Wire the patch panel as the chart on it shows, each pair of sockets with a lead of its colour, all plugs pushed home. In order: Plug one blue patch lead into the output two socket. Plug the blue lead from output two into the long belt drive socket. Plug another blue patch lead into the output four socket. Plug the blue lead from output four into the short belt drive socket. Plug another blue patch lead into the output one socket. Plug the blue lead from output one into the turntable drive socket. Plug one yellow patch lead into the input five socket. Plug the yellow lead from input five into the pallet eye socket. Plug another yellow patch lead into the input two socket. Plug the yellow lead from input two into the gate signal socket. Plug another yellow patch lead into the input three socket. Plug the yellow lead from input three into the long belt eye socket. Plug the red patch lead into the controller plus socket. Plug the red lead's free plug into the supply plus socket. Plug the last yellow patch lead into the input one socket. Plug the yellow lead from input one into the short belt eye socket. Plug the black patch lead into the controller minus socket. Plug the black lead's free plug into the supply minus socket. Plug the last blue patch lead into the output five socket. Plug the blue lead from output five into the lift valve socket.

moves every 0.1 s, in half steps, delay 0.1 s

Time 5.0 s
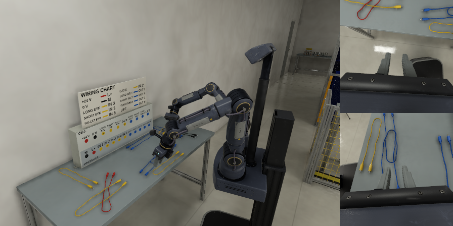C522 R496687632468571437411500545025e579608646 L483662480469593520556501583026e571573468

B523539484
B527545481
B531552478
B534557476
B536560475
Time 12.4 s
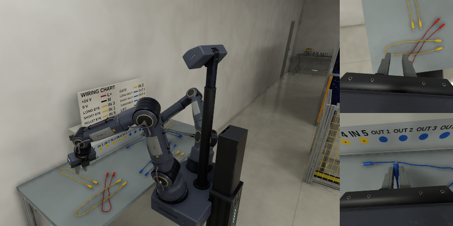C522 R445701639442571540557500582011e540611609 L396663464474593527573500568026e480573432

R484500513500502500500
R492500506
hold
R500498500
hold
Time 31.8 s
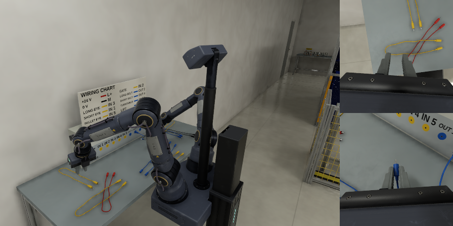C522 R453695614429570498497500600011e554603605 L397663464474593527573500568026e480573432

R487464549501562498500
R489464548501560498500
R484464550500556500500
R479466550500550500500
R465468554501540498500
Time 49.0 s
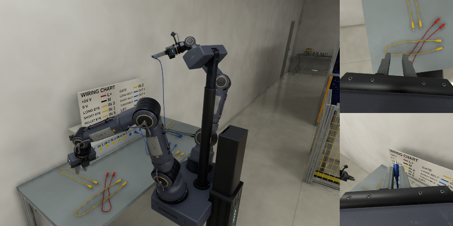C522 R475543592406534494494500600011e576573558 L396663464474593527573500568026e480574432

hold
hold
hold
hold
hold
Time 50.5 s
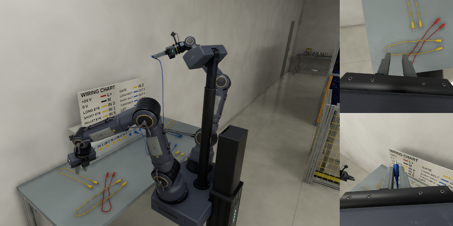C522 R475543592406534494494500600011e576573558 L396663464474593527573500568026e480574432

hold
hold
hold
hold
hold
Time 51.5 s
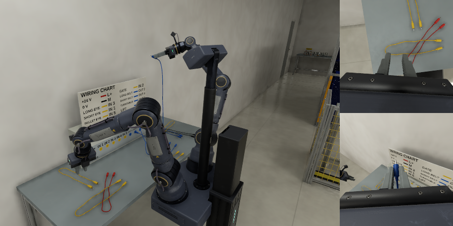C522 R475543592406534494494500600011e576573558 L396663464474593527573500568026e480574432

hold
hold
hold
hold
hold
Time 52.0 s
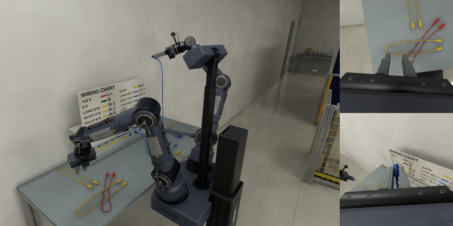C522 R475543592406534494494500600011e576573558 L396663464474593527573500568026e480574432

hold
hold
hold
hold
hold
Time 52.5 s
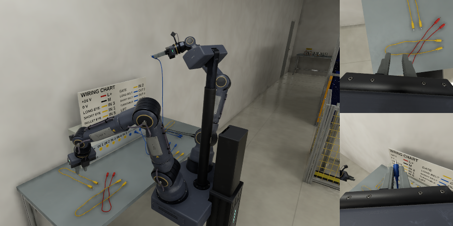C522 R475543592406534494494500600011e576573558 L396663464474593527573500568026e480574432

hold
hold
hold
hold
hold
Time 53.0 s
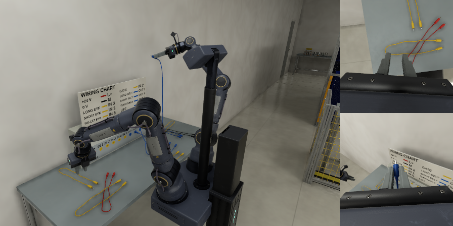C522 R475543592406534494494500600011e576573558 L396663464474593527573500568026e480574432

hold
hold
hold
hold
R485498493500502503500
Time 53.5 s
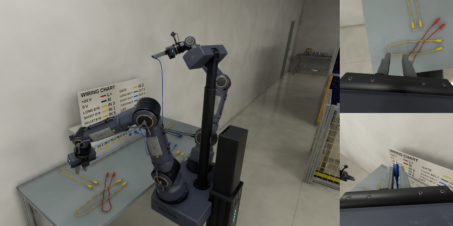C522 R475543592406534494494500600011e576573558 L396663464474593527573500568026e480574432

R465500486500504503500
R438502474500506503500
R418500467500508506500
R394500461501510508500
R383502456499512510500
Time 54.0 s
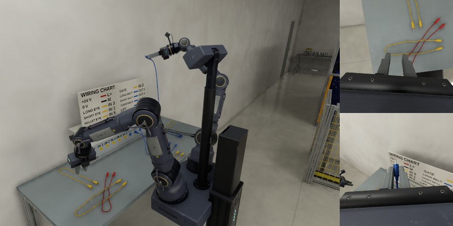C522 R463543588405532498498500600011e573573561 L397663464474593527573500568026e480574432

R377500454499512510500
R377498454501512511500
R375500453501512511500
R377500454502512510500
R383500456501512508500
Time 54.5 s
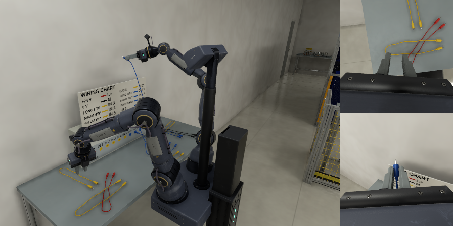C522 R431544576403525508508500600011e552574567 L396663464474593527573500568026e480574432

R390502460501510508500
R414510469502510507500
R440520484502510504500
R476538504500508500500
R508556522498508496500
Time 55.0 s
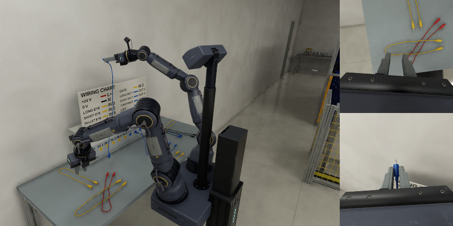C522 R405547567403520517517500598011e528577561 L396663464474593527573500568026e480573432

R536574541498508493500
R554590551498508490500
R565600557497508487500
R568608559496510486500
R568610559496510486500
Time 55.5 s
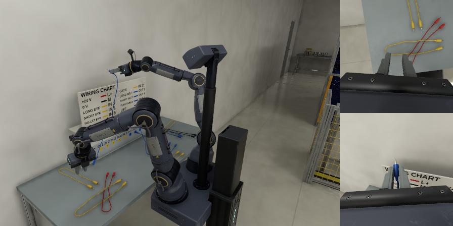C522 R414570579407527524525500597011e547574565 L396663464474593527573500568026e480573432

R566608558496510486500
R566608558496510486500
R566608558496508486500
R568610559495508488500
R567606557495510488500
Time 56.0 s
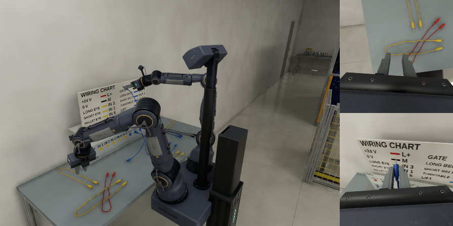C522 R431598594413538530533500594011e561573565 L396663464474593527573500568026e480574432

R569610558495510488500
R566606558495510488500
R568608559495510488500
R567608557496510486500
R569608558495510488500
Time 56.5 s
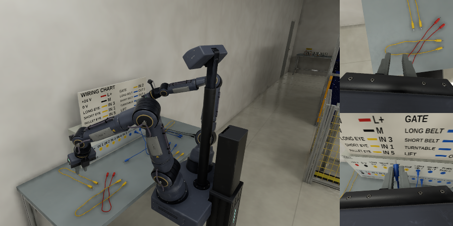C522 R448626609420548536541500591011e565573565 L396663464474593527573500568026e480574432

R569608558495510488500
R569610558495510488500
R567610557493508486500
R566606558493508489500
R569606561493510489500
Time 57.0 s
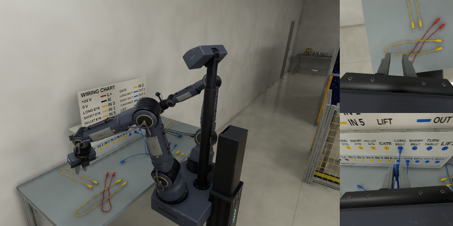C522 R464655624429559539548500588011e563576572 L396663464474593527573500568026e480574432

R569606555493510489500
R567606557493510489500
R563606558493510489500
R551600561493508489500
R518586562495506491500
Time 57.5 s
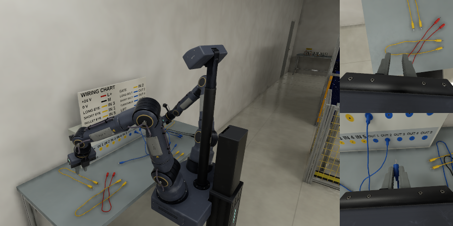C522 R481682639438567541555500583011e557585587 L397663464474593527573500568026e480573432

R486572567497506495500
R446554570498504496500
R421538569
R417526561
R428520552
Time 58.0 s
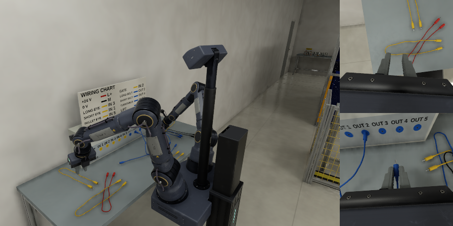C522 R471699657443571541558500581011e546601603 L396663464474593527573500568026e480573432

R448512537
R465504523
R478500513
R486500507
hold
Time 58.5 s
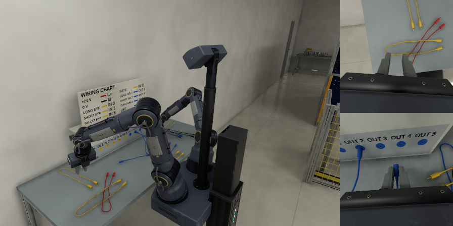C522 R460702665443571541558500581011e542608607 L397663464474593527573500568026e480573432

hold
hold
hold
R500498500
R500496500
hold
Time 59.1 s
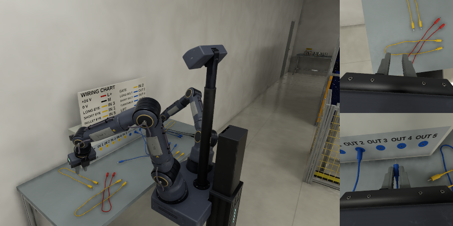C522 R459702665443571541558500581011e542608607 L397663464474593527573500568026e480573432

hold
hold
R500504513
R497508526
R493510533
R487508534
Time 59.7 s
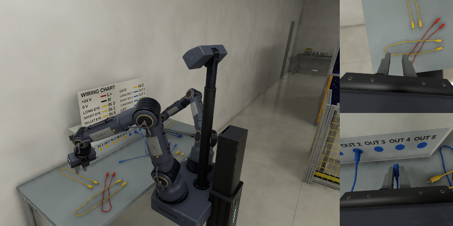C522 R459703668443571541558500581011e543613611 L397663464474593527573500568026e480573432

R485504527
R483502517
R485498511
R485498508
R488498508
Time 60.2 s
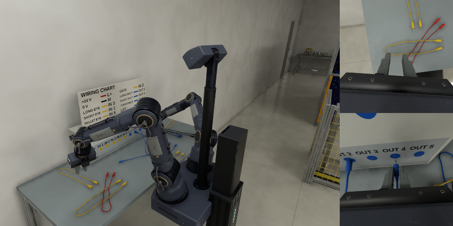C522 R455704674443571541558500581011e543619613 L397663464474593527573500568026e480573432

R489496507
R489496507
R488496508502500501500
R485494511502500504500
R484494513503500505500
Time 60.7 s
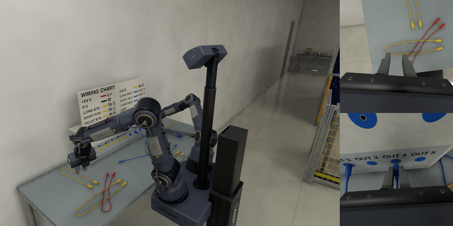C522 R451704676443571541558500582011e541622614 L397663464474593527573500568026e480573432

R484494513
R483494514
R483494514503502505500
hold
hold
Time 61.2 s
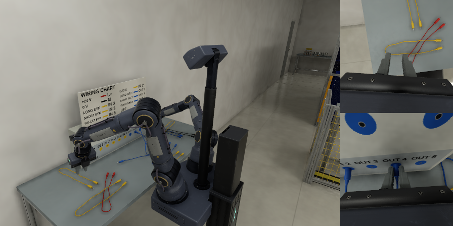C522 R450704677442571540558501581011e540624615 L397663464474593527573500568026e480574432

hold
R493496505
R499496502506500505515
R500496500505500504500
hold
hold
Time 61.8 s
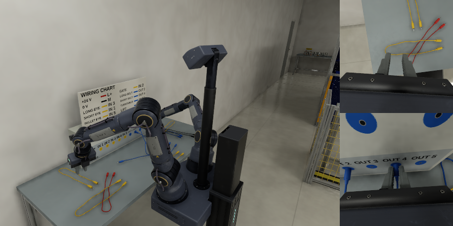C522 R450704677442570542558500581011e540623614 L396663464474593527573500568026e480574432

hold
hold
R504496498
R512486492
R523474482
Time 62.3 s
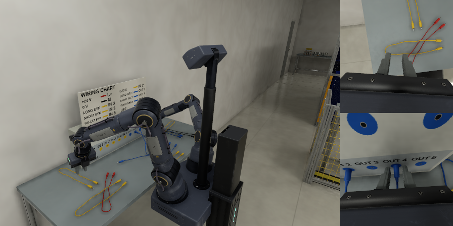C522 R450704677441569542558500581026e541622614 L396663464474593527573500568026e480573432

R543462468
R556460455
R557460435495494493500
R541464414490484487500e558454478
R520462389485474477500e552466481
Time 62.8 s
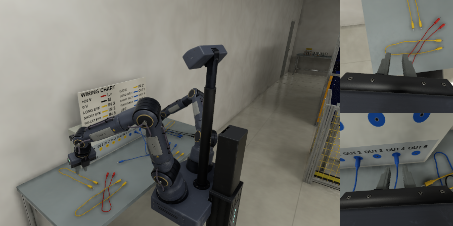C522 R461695666442571539556500583026e551606608 L397663464474593527573500568026e480573432

R503462372483466467500
R491462365482462462500
R487464363485460462500
R481468364489458467500
R474478363492456472500
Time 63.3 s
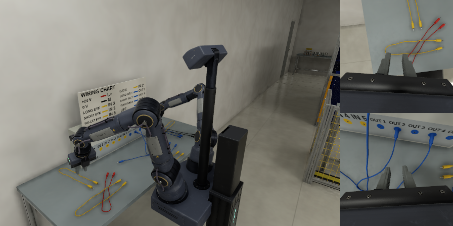C522 R461686634457589514529499596026e552598602 L396663464474593527573500568026e480574432

R461492366494454482500e460502498
R448506373498454493500e457514508
R436522384499456507500e453528515
R425536393497458519500
R416550398494458529500
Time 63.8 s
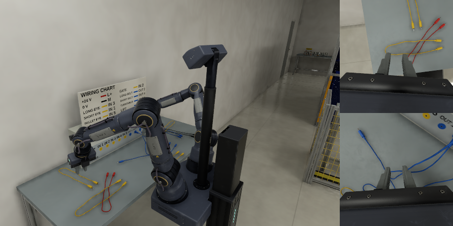C522 R448687601462592496489500599026e541602603 L396663464474593527573500568026e480573432

R412554408490460536500
R413558414488462539500
R416558419488464537500
R432554435488472529500
R446550449490480521500
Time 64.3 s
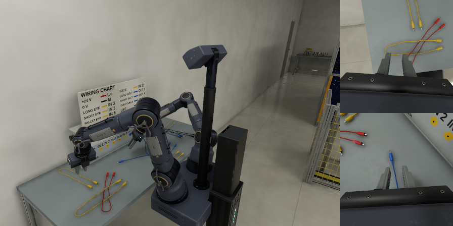C522 R426702579443577472456500590026e528626612 L396663464474593527573500568026e480573432

R463540469494490513500
R477528481496494507500
R489516491
R494510495
R497504497
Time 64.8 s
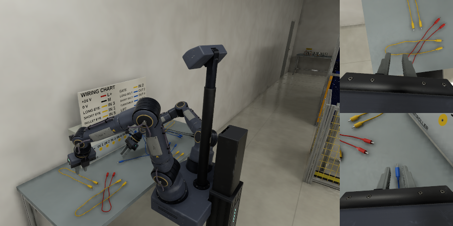C522 R419710572439571464449500586026e523637613 L396663464474593527573500568026e480573432

hold
hold
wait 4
R503498503
hold
hold
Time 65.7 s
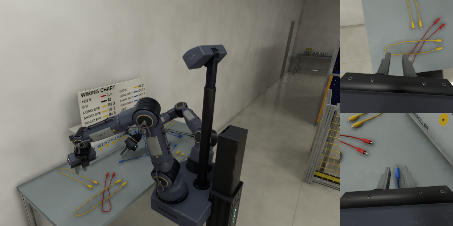C522 R419711572439571464449500586026e523637613 L396663464474593527573500568026e480573432

hold
R498512496e496518502
R497526495
R497538495500498500500
R495542496
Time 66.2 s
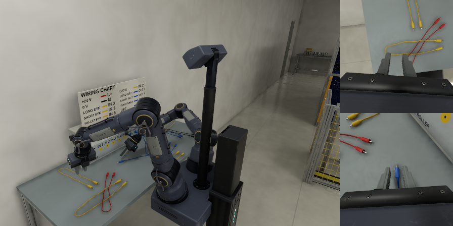C522 R418714572439571464449500586026e522641614 L396663464474593527573500568026e480573432

R498536499
R501526498
hold
R501502498
hold
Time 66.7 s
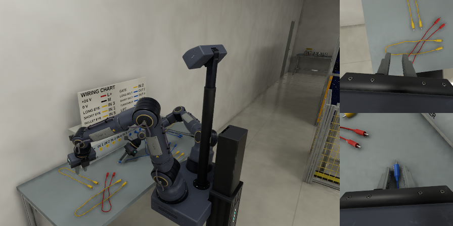C522 R417721571439571464449500586026e521646613 L396663464474593527573500568026e480573432

R501498498500500500474
R503498500
hold
hold
hold
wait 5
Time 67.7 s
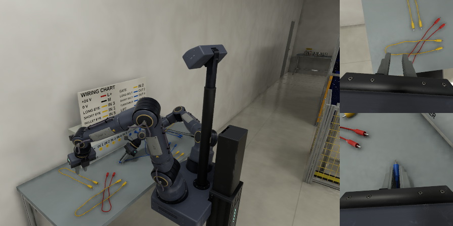C522 R417721571439571464449500586011e521645613 L396663464474593527573500568026e480573432

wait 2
R502480501
R504458501500502500500
R515432510500506500500
R530418520500514500500
R553410539500526500500
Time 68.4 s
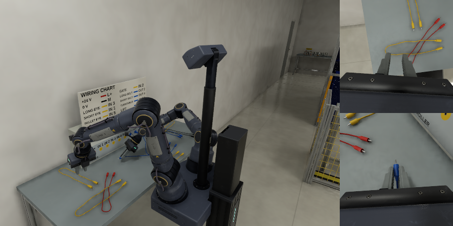C522 R420709574438571467453500588011e525634613 L396663464474593527573500568026e480573432

R574410552500536500500
R588412560500540500500
R590414567500542500500
R585424576500544500500
R582434589500548500500
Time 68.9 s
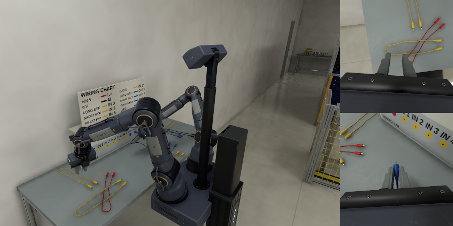C522 R441688590430571491487500599011e545600602 L397663464474593527573500568026e480573432

R576448608500554500500
R566466621500556500500
R550490631500554500500
R536506637500554500500
R522514641500550500500
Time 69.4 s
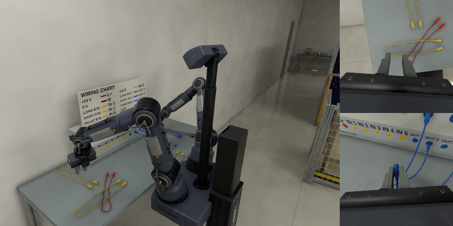C522 R456681621433571524534501594011e549586588 L396663464474593527573500568026e480573432

R506512636500546500500
R487504615501534498500
R469494586503522500500
R465490557
R470490532500504500500
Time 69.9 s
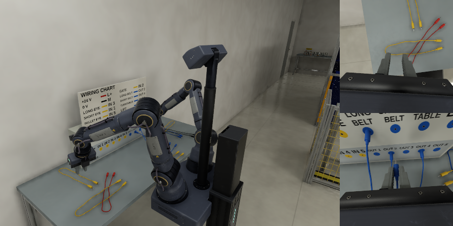C522 R452682648442571541558500582011e536590590 L396663464474593527573500568026e480573432

R480492517
R488496508
hold
R500498500
hold
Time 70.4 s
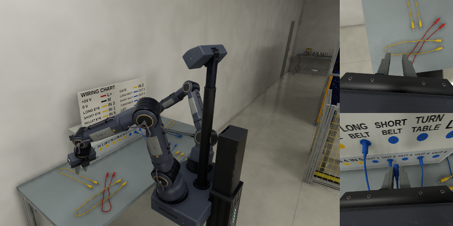C522 R449681650442571541558501581011e535592592 L397663464474593527573500568026e480573432

hold
R493488505
R484480510
R477478515e498512512
R476482516503500500500e494516513
R477486518e490516512
R480492515502500501500e488514511
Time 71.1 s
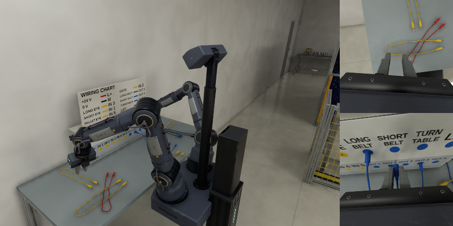C522 R444677654443571541558500581011e534595595 L396663464474593527573500568026e480573432

R485496511e489512509
R488498508
R489496507
R489498507
R489498507
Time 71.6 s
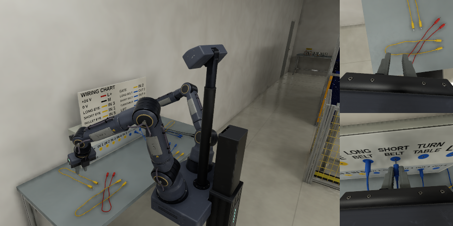C522 R440676657442570541558500581011e532597596 L396663464474593527573500568026e480573432

R489496509502500501500
R485496511503500503500
R484496513503500505500
R484496513
R483496514503500505500
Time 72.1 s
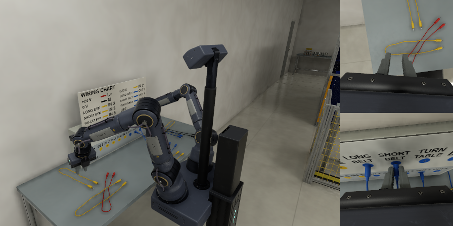C522 R438677658442570541558500581011e531600598 L397663464474593527573500568026e480573432

R485496511
hold
hold
hold
R495496506
R499498502503500505515
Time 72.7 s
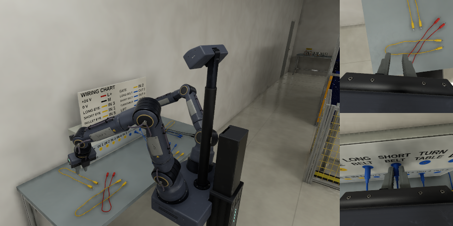C522 R437677658442570542558500581011e530600598 L397663464474593527573500568026e480573432

R500498500
hold
hold
hold
hold
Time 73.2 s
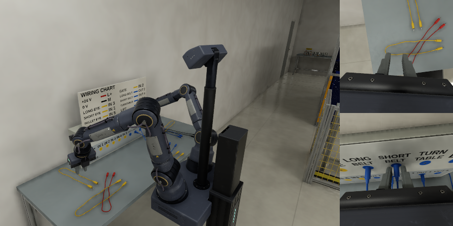C522 R437677658441569542558500581026e530599597 L396663464474593527573500568026e480573432

R504494498
R512484492
R524472484
R541460469
R559454458498502499500
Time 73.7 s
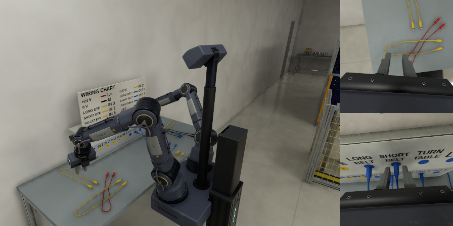C522 R440673657440568543558500581026e535594594 L396663464474593527573500568026e480573432

R583464444495508493500
R604482438490514487500
R615504435483520480500
R622518433477526475500
R623526431475530474500
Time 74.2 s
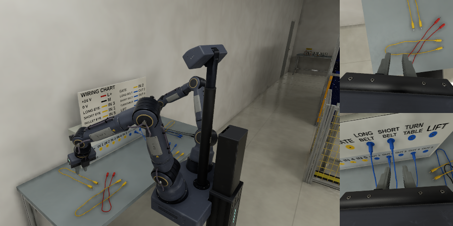C522 R464668642452577542567501574026e548580579 L397663464474593527573500568026e480573432

R626526431475532474500
R628528432472534477500
R626530434473538480500
R616532443478542486500
R603534456488546493500
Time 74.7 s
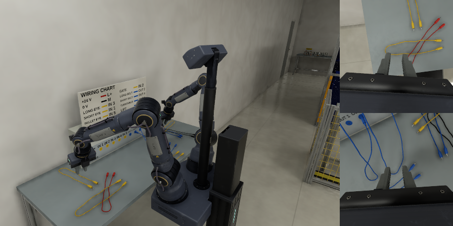C522 R495675625480592533586500551026e560575569 L397663464474593527573500568026e480573432

R571532481501548498500
R540530505516546503500
R511526525527542505500
R492524538535540505500
R484526544539538504500
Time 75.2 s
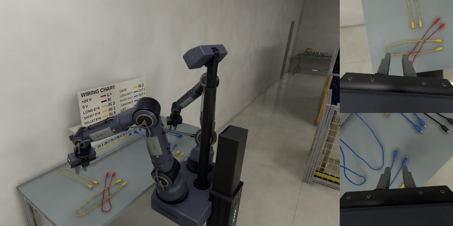C522 R507683625494588547599499514026e554575569 L397663464474593527573500568026e480573432

R484532544537534502500
R485548540531526500500e386538530
R490570536526522501500
R497584529516514500500
R500582518507506501500
